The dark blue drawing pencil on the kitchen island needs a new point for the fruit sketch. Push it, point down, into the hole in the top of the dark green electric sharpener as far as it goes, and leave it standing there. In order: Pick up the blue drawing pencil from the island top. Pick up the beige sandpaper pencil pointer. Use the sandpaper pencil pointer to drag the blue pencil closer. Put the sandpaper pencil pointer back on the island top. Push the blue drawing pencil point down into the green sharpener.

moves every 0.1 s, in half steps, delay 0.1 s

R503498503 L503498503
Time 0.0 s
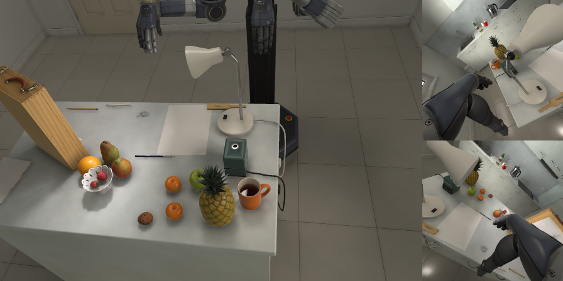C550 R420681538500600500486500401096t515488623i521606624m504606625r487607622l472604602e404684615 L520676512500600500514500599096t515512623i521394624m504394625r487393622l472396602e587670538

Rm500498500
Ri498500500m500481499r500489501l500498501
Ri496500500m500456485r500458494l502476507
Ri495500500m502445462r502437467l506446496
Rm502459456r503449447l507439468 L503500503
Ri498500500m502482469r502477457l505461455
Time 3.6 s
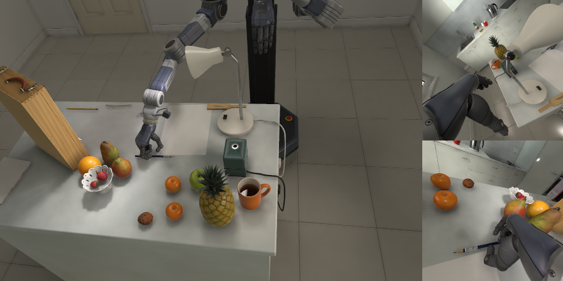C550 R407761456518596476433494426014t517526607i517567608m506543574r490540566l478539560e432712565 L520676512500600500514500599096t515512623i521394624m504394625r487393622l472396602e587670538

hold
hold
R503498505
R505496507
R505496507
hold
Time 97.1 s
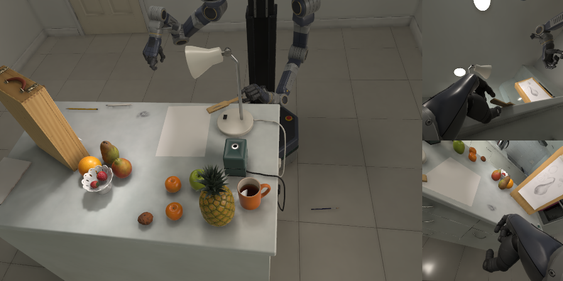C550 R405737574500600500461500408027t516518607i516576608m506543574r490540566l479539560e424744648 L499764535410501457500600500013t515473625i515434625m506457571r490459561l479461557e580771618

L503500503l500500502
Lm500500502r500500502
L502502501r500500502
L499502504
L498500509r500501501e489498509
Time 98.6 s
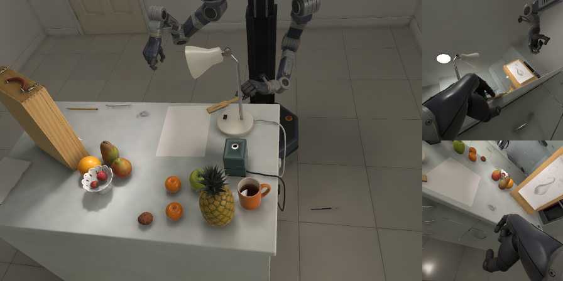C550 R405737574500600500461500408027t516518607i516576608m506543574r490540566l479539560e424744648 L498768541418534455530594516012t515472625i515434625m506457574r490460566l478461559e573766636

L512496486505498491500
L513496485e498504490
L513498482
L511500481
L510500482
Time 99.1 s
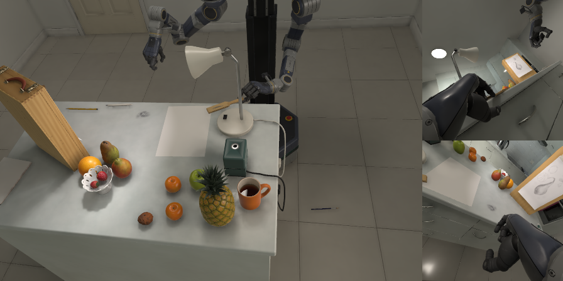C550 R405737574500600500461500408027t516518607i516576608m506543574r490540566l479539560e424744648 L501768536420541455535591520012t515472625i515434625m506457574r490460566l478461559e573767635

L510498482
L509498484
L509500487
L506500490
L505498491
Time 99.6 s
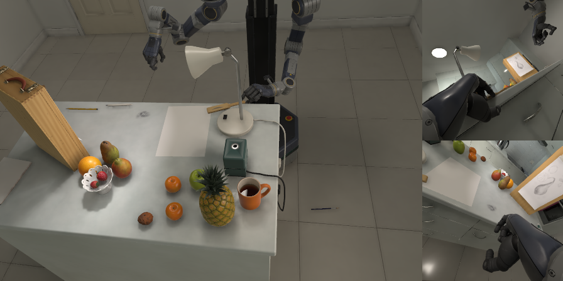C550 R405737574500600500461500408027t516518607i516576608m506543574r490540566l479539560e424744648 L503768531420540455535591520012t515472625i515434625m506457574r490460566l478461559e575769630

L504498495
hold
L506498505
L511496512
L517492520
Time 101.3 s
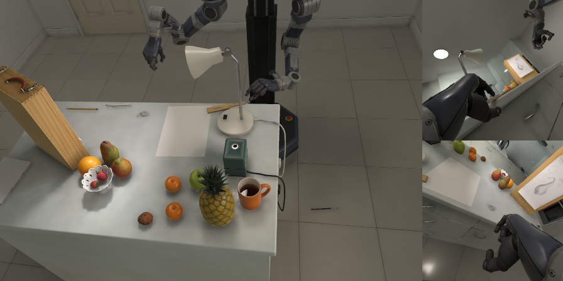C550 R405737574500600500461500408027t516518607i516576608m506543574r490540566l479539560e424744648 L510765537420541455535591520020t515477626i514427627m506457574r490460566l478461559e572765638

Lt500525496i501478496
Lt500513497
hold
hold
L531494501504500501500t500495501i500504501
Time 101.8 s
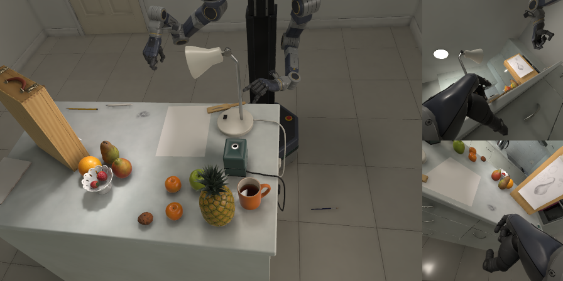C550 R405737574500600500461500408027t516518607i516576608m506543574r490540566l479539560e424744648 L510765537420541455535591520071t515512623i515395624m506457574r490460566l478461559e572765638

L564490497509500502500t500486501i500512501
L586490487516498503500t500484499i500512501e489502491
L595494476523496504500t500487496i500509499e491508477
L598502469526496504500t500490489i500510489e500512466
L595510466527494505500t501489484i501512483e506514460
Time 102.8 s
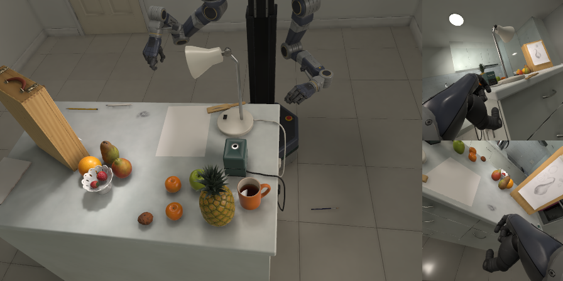C550 R405737574500600500461500408027t516518607i516576608m506543574r490540566l479539560e424744648 L552771524423553466528577557021t517478607i517428608m506457574r490460566l478461559e572769625

L571566476528482489500t499504500i500503500
L564572478527482487500t500497500i500503500
L560574480526482485500t500502500i501504499
L557576480524480484500t500499500i500502500
L554578483524480481500t501497500i500501500
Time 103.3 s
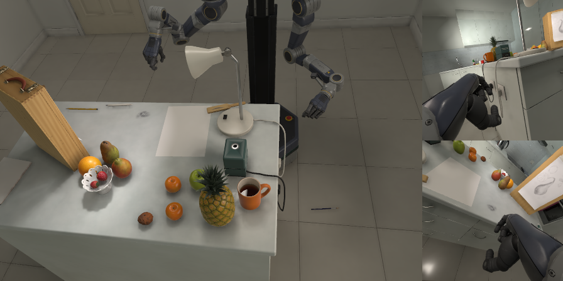C550 R405737574500600500461500408027t516518607i516576608m506543574r490540566l479539560e424744648 L571790517434569470523556579014t517474606i517434608m506457574r490460566l478461559e575771618

L553580482523482480500t501496500
L550580482523482480500t501496500
L550580482524482478500t500499499i500503499
L550580482522482477500t500499500i500501500
L550580479522484477500i500502500
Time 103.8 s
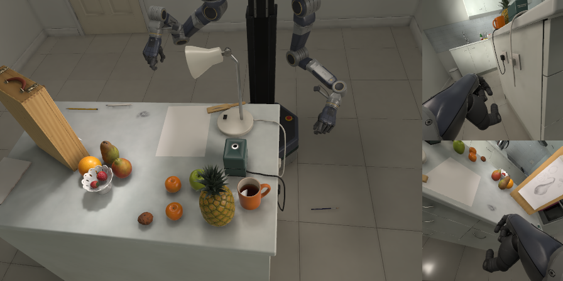C550 R405737574500600500461500408027t516518607i516576608m506543574r490540566l479539560e424744648 L586813512453585478516533593010t517472606i518436608m506457574r490460566l478461559e578772612

L551580478522484477500i500499500
L552578476521484479500i500499500
L551578478521486479500
L548576478520488480500
L542570478516490485500
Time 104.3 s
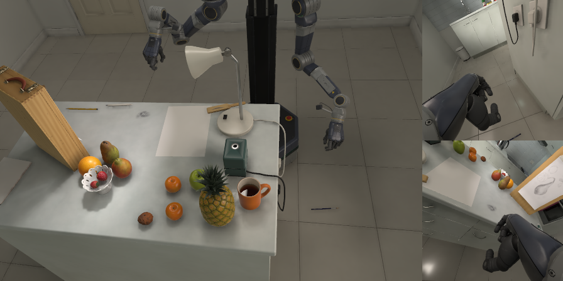C550 R405737574500600500461500408027t516518607i516576608m506543574r490540566l479539560e424744648 L602838505476597494506508600010t517471606i518436608m506457574r490460566l478461559e586771599

L529554485512492489500
L517538493507496492500
L508520499
hold
hold
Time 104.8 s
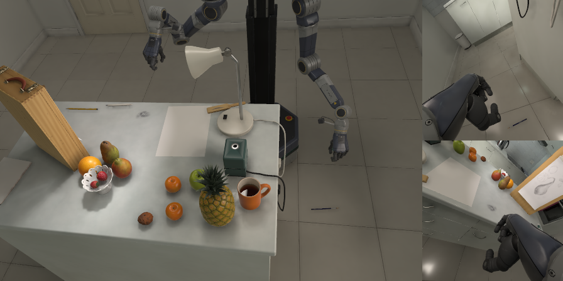C550 R405737574500600500461500408027t516518607i516576608m506543574r490540566l479539560e424744648 L608850503483599500502500600010t517471606i518436608m506457574r490460566l478461559e589770593

hold
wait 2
L499500502
L497500500
hold
hold
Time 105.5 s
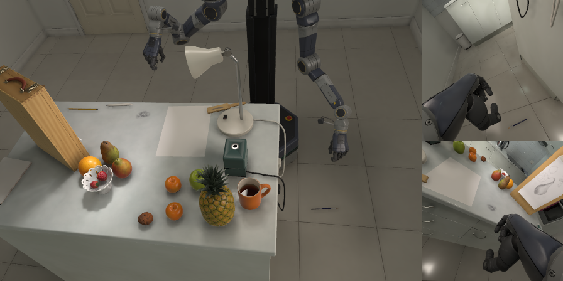C550 R405737574500600500461500408027t516518607i516576608m506543574r490540566l479539560e424744648 L607850503483599500501500600010t517471606i518436608m506457574r490460566l478461559e589770593

hold
R500500503 L502500501
R500504503e498506499 L502506501e506506502
R502512501e498512499 L502512501e506514502
R502518501e498518499 L502518501e502520501
R502524501e498524499 L500524500e500526500
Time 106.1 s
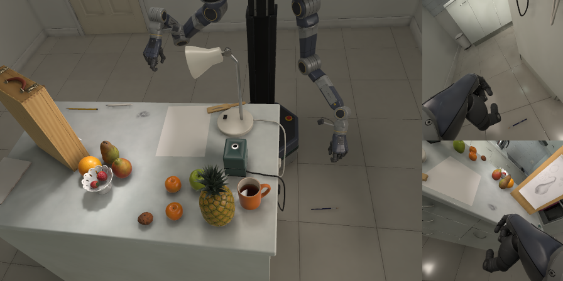C550 R405739574500600500461500408027t516518607i516576608m506543574r490540566l479539560e424745648 L607852503483599500501500600010t517471606i518436608m506457574r490460566l478461559e590771593

R502530501e498530499 L500530500e500532500
R502536501e498536499 L502536501e500538500
R500540503e500542500 L502542501e501540498
R500546503e504546498 L502548501e501540496
R502550501e506548500 L502548501e502540494
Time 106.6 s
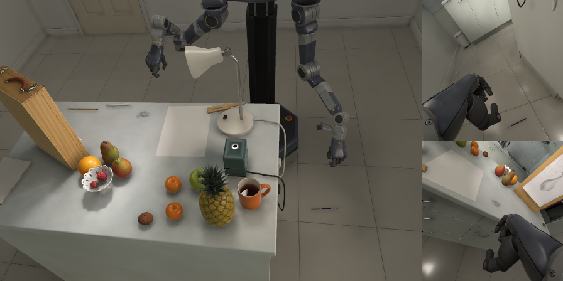C550 R405750574500600500461500408027t516518607i516576608m506543574r490540566l479539560e425754648 L607862503483599500502500600010t517471606i518436608m506457574r490460566l478461559e590781593

R502546501e503544500 L500546500e503540497
R502542501e500542500 L500542500e501540498
R502538501e498540499 L502540501e500540500
R503538503e498540499 L502538501e500540500
R502540501e498540499 L500540500e500540500
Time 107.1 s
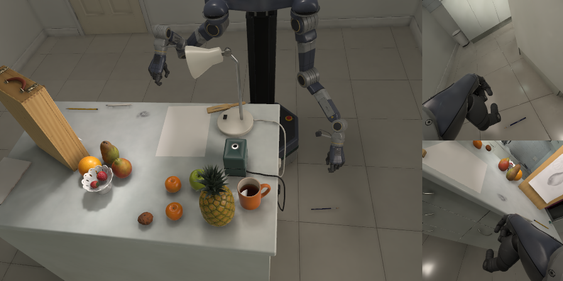C550 R405762574500600500461500408027t516518607i516576608m506543574r490540566l479539560e426767648 L608875503483599500502500600010t517471606i518436608m506457574r490460566l478461559e590792592

R502538501e497538500 L500538500e499542502
R500538503e497540497 L499538502e499542502
R500540503e500542497 L500542503e500540500
R502540501e498540499 L502540501e501540498
R502540501e500540500 L503540500e501540498
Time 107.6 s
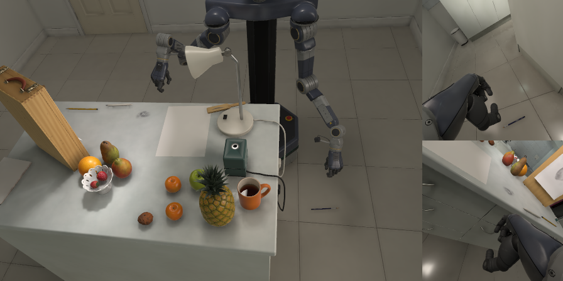C550 R405775574500600500461500408027t516518607i516576608m506543574r490540566l479539560e426781648 L607887503483599500502500600010t517471606i518436608m506457574r490460566l478461559e590805592

R502540501e500540500 L500540500e498540499
R502538501e498538499 L499538502e500540500
R502538501e498538499 L500538500e500540500
R500538503e497538500 L502538501e500540500
R500540503e500540500 L502542501e501540498
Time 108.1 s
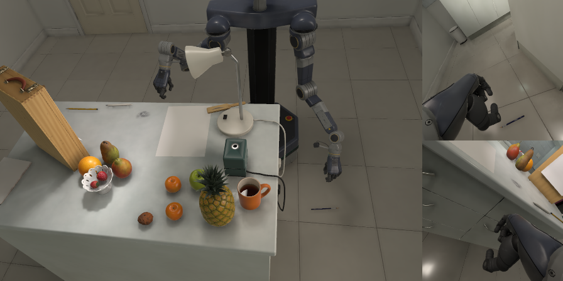C550 R405786574500600500461500408027t516518607i516576608m506543574r490540566l479539560e426792649 L608898503483599500501500600010t517471606i518436608m506457574r490460566l478461559e590817592

R502540501e498540499 L500540500e501540498
R502538501e498540499 L500538500e500542500
R502538501e497538497 L500538500e499542502
R502540501e498542499 L500542503e500542500
R502540501e498540499 L502540501e500542500
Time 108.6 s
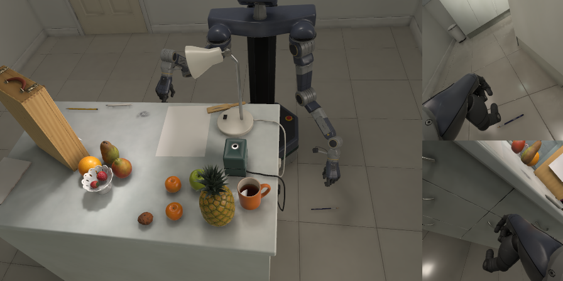C550 R405797574500600500461500408027t516518607i516576608m506543574r490540566l479539560e426803648 L607910503483599500502500600010t517471606i518436608m506457574r490460566l478461559e590828592

R502540501e498542499 L502542501e500542500
R500542503e500542500 L500542500e501542498
R500542503e500542500 L500542500e501540498
R502538501e498540499 L500538500e500540500
R500538500e498540499 L500538500e500540500
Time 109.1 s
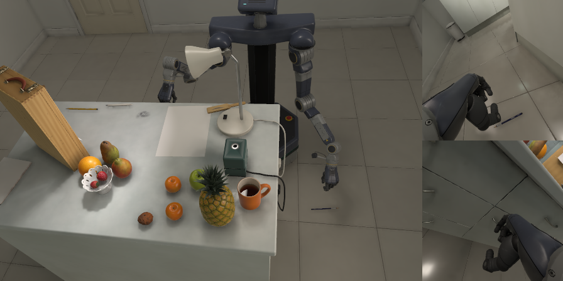C550 R405808574500600500461500408027t516518607i516576608m506543574r490540566l479539560e426813649 L608920503483599500502500600010t517471606i518436608m506457574r490460566l478461559e590837592

R500540500e498540499 L500540500e500540500
R502542501e500542500 L502542501e498540499
R502540501e500540500 L502540501e500540500
R500538503e500540500 L499540502e500540500
R500538503e498540499 L500538500e500540500
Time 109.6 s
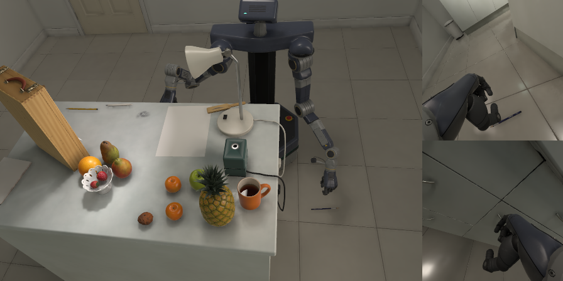C550 R405819574500600500461500408027t516518607i516576608m506543574r490540566l479539560e426824648 L608932503483599500502500600010t517471606i518436608m506457574r490460566l478461559e590849592

R502540501e498540499 L500540500e500540500
R502540501e498540499 L500540500e500540500
R502538501e498538499 L500540500e500540500
R502538501e498538499 L502538501e500540500
R500534500e496536499 L502534501e499540502
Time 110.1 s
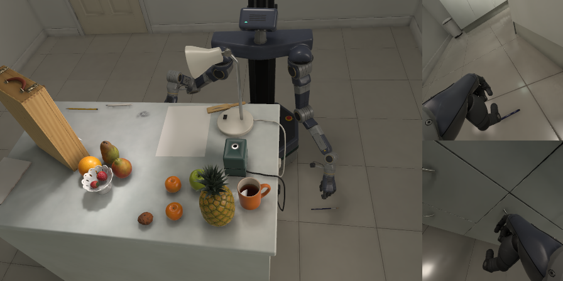C550 R405830574500600500460500408027t516518607i516576608m506543574r490540566l479539560e426835648 L607943503483599500502500600010t517471606i518436608m506457574r490460566l478461559e590860592

R500530500e491532498 L500530500e497542503
R502524501e491526498 L500524500e499536504
R500516503e496518499 L500516500e500522503
R500508503e500510500 L500510500e500510500
hold
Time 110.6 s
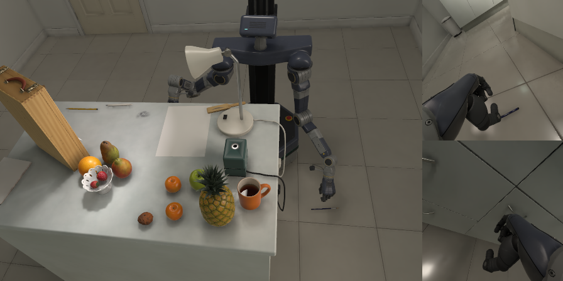C550 R405837574500600500461500408027t516518607i516576608m506543574r490540566l479539560e424843648 L608950503483599500501500600010t517471606i518436608m506457574r490460566l478461559e590870593

R502502501
hold
hold
hold
R500502500 L502504501
R500512500e498512499 L502512501e500512500
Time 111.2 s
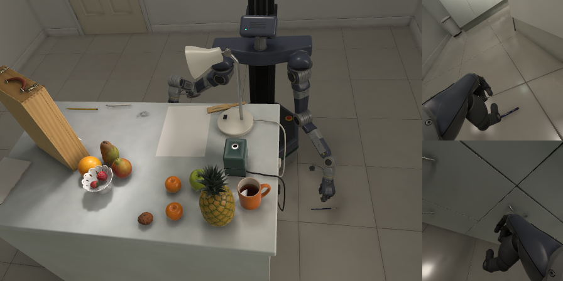C550 R405837574500600500461500408027t516518607i516576608m506543574r490540566l479539560e424844648 L607950503483599500502500600010t517471606i518436608m506457574r490460566l478461559e590870593

R502526501e497526500 L500524500e499528502
R502538501e500538500 L500538500e500540500
R500546503e503546500 L500548500e501540496
R500552503e508550499 L500552500e502540494
R500546500e504546498 L500546500e503540497
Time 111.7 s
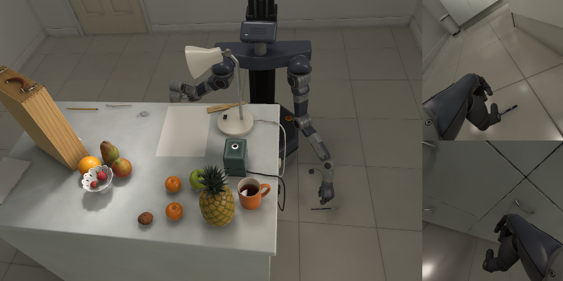C550 R405847574500600500460500408027t516518607i516576608m506543574r490540566l479539560e425852648 L608960503483599500501500600010t517471606i518436608m506457574r490460566l478461559e590877593

R500540500e498540499 L500540500e500540500
R502538501e497538500 L500538500e500540500
R502538501e498538499 L499540502e500540500
R502538501e498538499 L500538500e500540500
R500540500e498540499 L500540500e500540500
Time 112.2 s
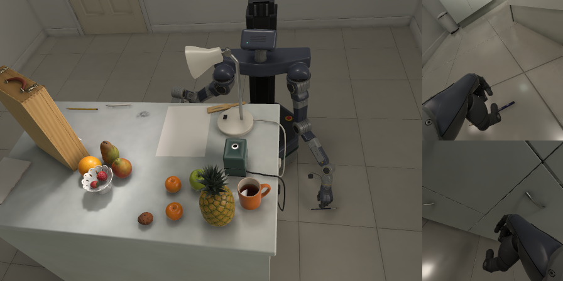C550 R405859574500600500461500408027t516518607i516576608m506543574r490540566l479539560e426864649 L607972503483599500502500600010t517471606i518436608m506457574r490460566l478461559e590889592

R500540500e498540499 L500540500e500540500
R502540501e498540499 L500540500e500540500
R502538501e498540499 L500538500e500542500
R502532501e494536498 L500534500e497542503
R500522500e489526498 L500524500e498538506
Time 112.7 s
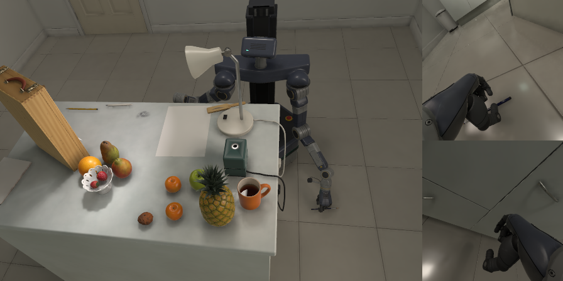C550 R405870574500600500461500408027t516518607i516576608m506543574r490540566l479539560e426875648 L607983503483599500502500600010t517471606i518436608m506457574r490460566l478461559e590900592

R499512502 L500510500e499522504
R500502503 L502502501
hold
hold
hold
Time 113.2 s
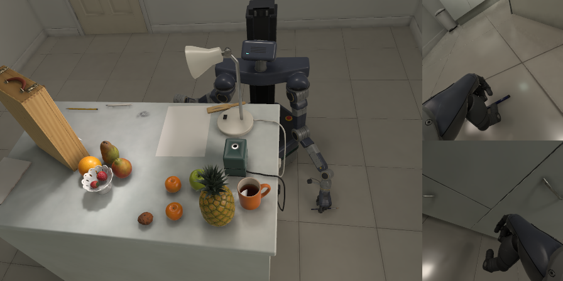C550 R405872574500600500461500408027t516518607i516576608m506543574r490540566l479539560e424878648 L608985503483599500501500600010t517471606i518436608m506457574r490460566l478461559e590905593

hold
L500504500
L498508499502498501500
R500500500 L498510499
L500510500
L499512502
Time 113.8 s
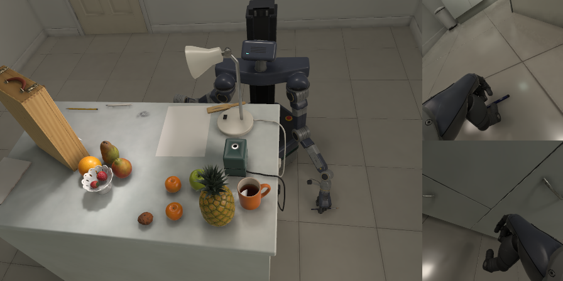C550 R405872574500600500461500408027t516518607i516576608m506543574r490540566l479539560e424879648 L607987503483598501501499600010t517471606i518436608m506457574r490460566l478461559e590905592

L500510500
L500510500
L500512500
L500512500
L500510500
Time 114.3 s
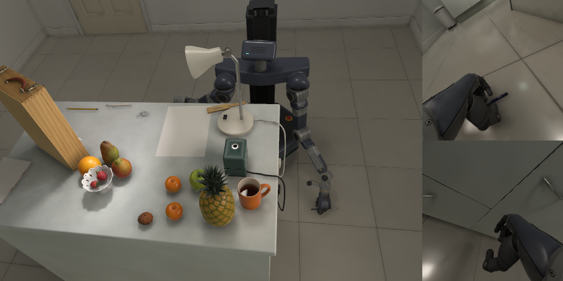C550 R405872574500600500461500408027t516518607i516576608m506543574r490540566l479539560e424879648 L607990503482598501501499600010t517471606i518436608m506457574r490460566l478461559e591904591

L500508500
L500508500
L500510500
L500500500
L499498502t499499501
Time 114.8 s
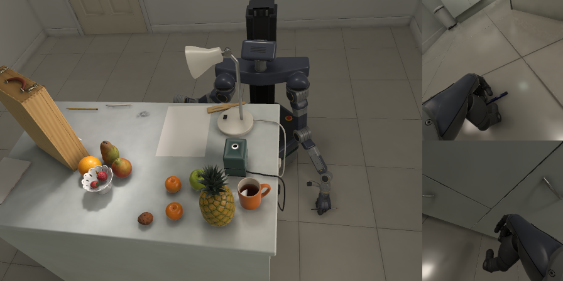C550 R405872574500600500461500408027t516518607i516576608m506543574r490540566l479539560e424879648 L608991503483598501501500600010t518471606i518436607m506457574r490460566l478461559e591904590

hold
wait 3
Lt500495500i500505500
L500502500
hold
Li500505500
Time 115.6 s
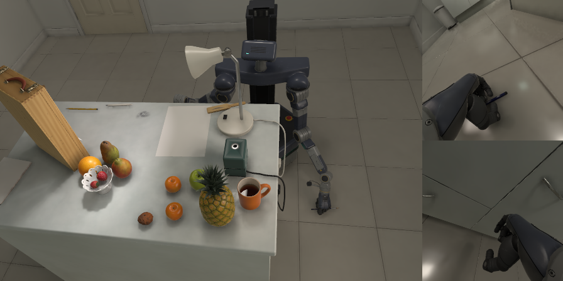C550 R405872574500600500461500408027t516518607i516576608m506543574r490540566l479539560e424879648 L607991503483598501501499600005t517468606i518439608m506457574r490460566l478461559e591904590

Li501505500
Lt500498500i501505500
Lt500497500i501505500
Lt500497500i500505500
Lt500497500
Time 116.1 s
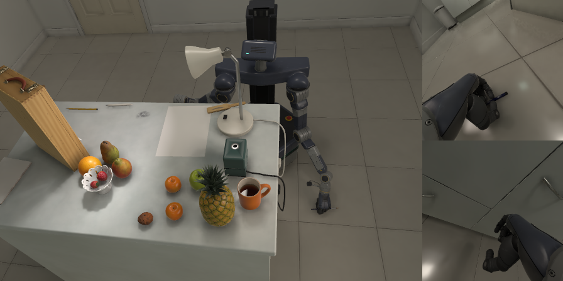C550 R405872574500600500461500408027t516518607i516576608m506543574r490540566l479539560e424879648 L607991503483598500501500600000t517465606i519446608m506457574r490460566l478461559e591904590

Lt500498498i500502498
L499502502t501497498i501503498m500500498r500500498l501500499
Lt501496498i501504497m500500497r500500497l501500498
hold
Lt500496499m500500498r500499498l500499498
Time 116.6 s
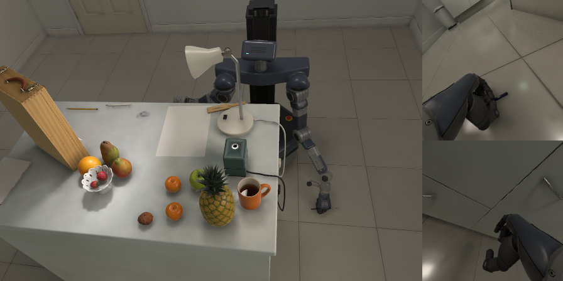C550 R405872574500600500461500408027t516518607i516576608m506543574r490540566l479539560e424879648 L607991503483598500501500600000t518464606i519447607m507456572r490460564l479461558e591904590

hold
Lt500495498i501505498m500500498r500499498l500499498
hold
hold
L499496502t501494497i501506497m500500498r500500498l500500499
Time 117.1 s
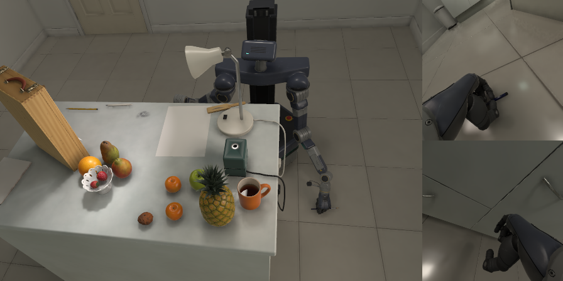C550 R405872574500600500461500408027t516518607i516576608m506543574r490540566l479539560e424879648 L607991503483598501501500600000t518464606i520447608m507456570r490459561l479460555e591904590

L499490502
L501484498t501492497i501507496m500499498r500499498l500500499
L501480498t501492496i501508495m500499498l500500499
L500474500t500494497i500506496m500500497r500499498l500499498
L500470500t500495497i499506497m500500497r500499498
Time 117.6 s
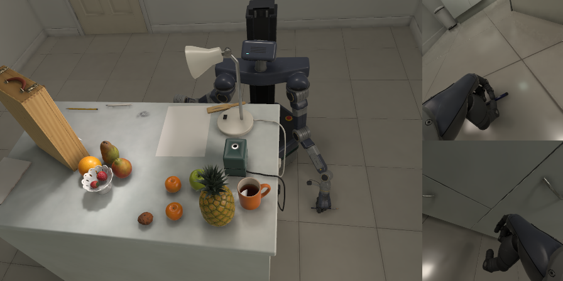C550 R405872574500600500461500408027t516518607i516576608m506543574r490540566l479539560e424879648 L607987503483598501501500600000t518464606i522448608m507456566r490458559l478459554e590905592

L501464498m500500497r499499498l500499498
L501460498m500499498r499499498
L500462500
L500468500
L500482500
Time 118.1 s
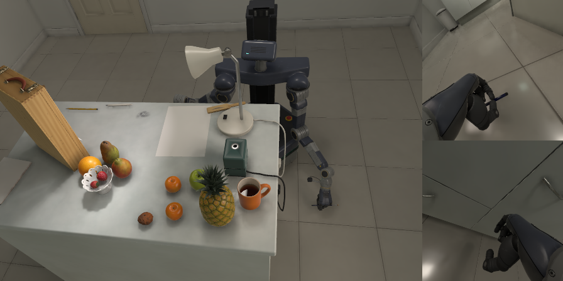C550 R405872574500600500461500408027t516518607i516576608m506543574r490540566l479539560e424879648 L607979503483599500501500600000t517464606i519448608m507455563r490457556l478458552e588906595

hold
hold
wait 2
R502496501 L500496500
R502492501e500492500 L500492500e499492502
R500484500e500486500 L499486502e499484502
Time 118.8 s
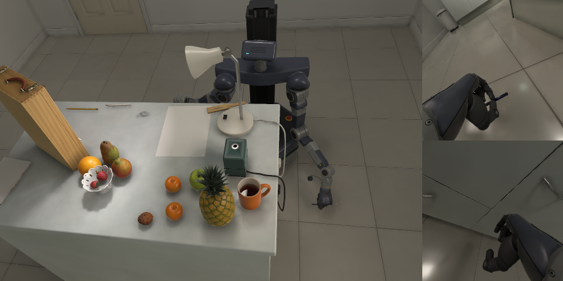C550 R405872574500600500461500408027t516518607i516576608m506543574r490540566l479539560e424878648 L607976503483598501501500600000t517464606i519448608m507455563r489457556l478458552e588906596

R500478500e500480500 L500480500e500478500
R500474500e500474500 L500474500e500474500
R502466501e502468501 L500466500e500466500
R500460503e500462500 L500460500e500460500
R500456503e498458499 L500456500e499460502
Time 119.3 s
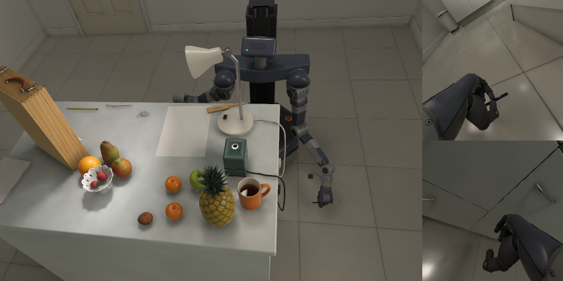C550 R405864574500600500461500408027t516518607i516576608m506543574r490540566l479539560e424870648 L607968503483598501501500600000t517464606i519448608m507455563r489457556l478458552e588897596

R500450500e494454498 L500450500e500462503
R500450500e493452496 L502450501e500460503
R502454501e496456499 L502456501e499460502
R502458501e500460500 L500460500e500460500
R502460501e500462500 L500460500e500460500
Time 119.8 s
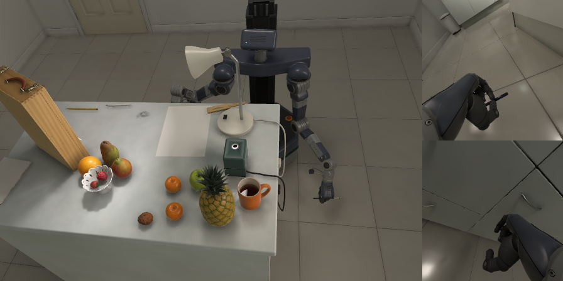C550 R405853574500600500460500408027t516518607i516576608m506543574r490540566l479539560e423860648 L607957503483598500500500600000t517464606i519448608m507455563r489457556l478458552e588888597

R500462500e503464500 L500462500e500460500
R500462500e503462500 L500462500e500460500
R502460501e500460500 L500460500e500460500
R502460501e500460500 L501460498e500460500
R502458501e498460499 L500458500e500460500
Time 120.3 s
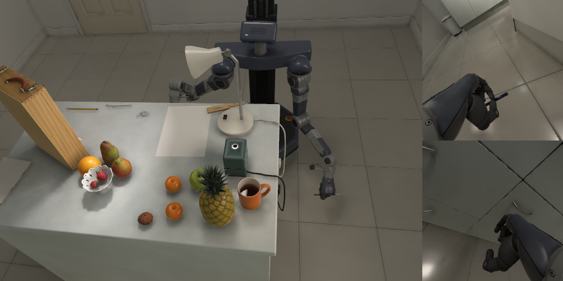C550 R405842574500600500461500408027t516518607i516576608m506543574r490540566l479539560e423849648 L607946503483598501501500600000t517464606i519448608m507455563r489457556l478458552e588877596

R502458501e500460500 L500460500e500460500
R502460501e500460500 L500462500e500460500
R500462500e500462500 L500462500e500460500
R500462500e500462500 L502460501e500460500
R502456501e498458499 L502458501e499460502
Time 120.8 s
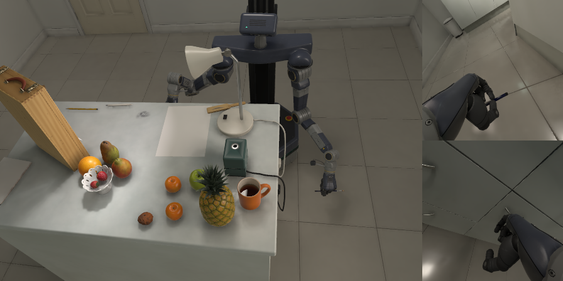C550 R405831574500600500461500408027t516518607i516576608m506543574r490540566l479539560e423838648 L607935503483598501501500600000t517464606i519448608m507455563r489457556l478458552e588866596

R502456501e498458499 L500458500e499460502
R502458501e500460500 L500460500e500460500
R502460501e502462501 L500460500e500460500
R502460501e503462500 L500460500e500460500
R499462502e503462500 L500460500e500460500
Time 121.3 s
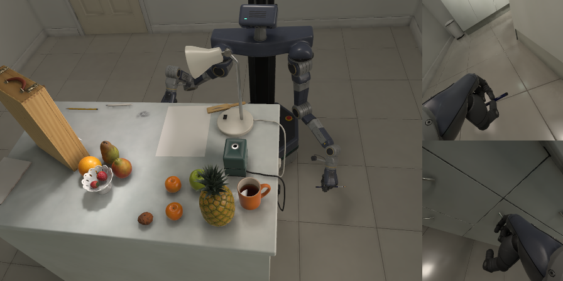C550 R405820574500600500461500408027t516518607i516576608m506543574r490540566l479539560e423827648 L607924503483598501501500600000t517464606i519448608m507455563r489457556l478458552e588855596

R499462502e502462501 L502462501e500460500
R502458501e498458499 L502458501e499460502
R502456501e498458499 L500458500e500460500
R502458501e500460500 L500460500e500460500
R502458501e500460500 L502460501e500460500
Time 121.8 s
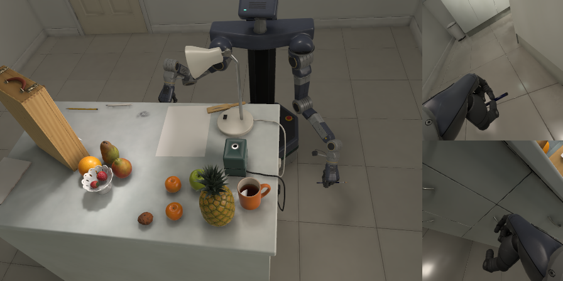C550 R405809574500600500461500408027t516518607i516576608m506543574r490540566l479539560e423816648 L607913503483598501501500600000t517464606i519448608m507455563r489457556l478458552e588844596

R502460501e501462498 L502460501e500460500
R502460501e500460500 L500460500e500460500
R502458501e500460500 L500458500e500460500
R502458501e500460500 L500458500e500460500
R502460501e500460500 L502460501e500460500
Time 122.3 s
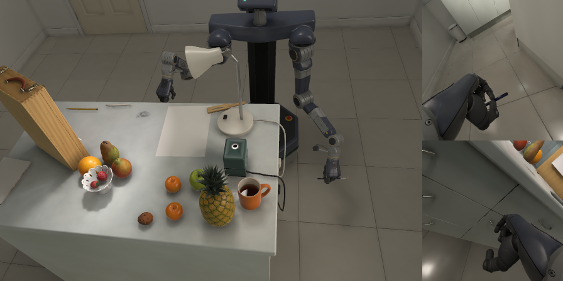C550 R405798574500600500461500408027t516518607i516576608m506543574r490540566l479539560e423805648 L607902503483598500501500600000t517464606i519448608m507455563r489457556l478458552e588833596

R500462503e500462500 L502462501e500460500
R500460503e500460500 L500460500e500460500
R500458500e500460500 L500458500e500460500
R500458500e498458499 L500458500e500460500
R502458501e500460500 L502460501e500460500
